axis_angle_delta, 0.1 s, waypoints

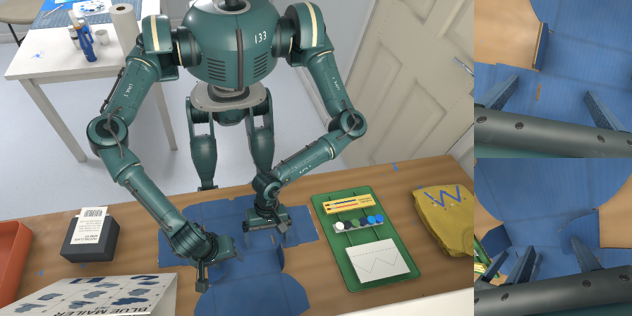R 568 -112 788, 1 41 -91, 0 -91 -41, 60. L 521 12 757, 35 -1 -94, -2 -100 0, 109. Base. Camera 824 -136 1576, -61 11 -79, 19 98 0

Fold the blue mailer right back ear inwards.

right position: 0.1 -0.4 -0.4; rotation: 0.86 -0.41 -0.30 0.5; gripper: 6.0
left position: 0.0 0.1 -0.9; rotation: 0.35 0.91 0.21 1.0; gripper: 11.0
base: -0.1 -0.1 0.0
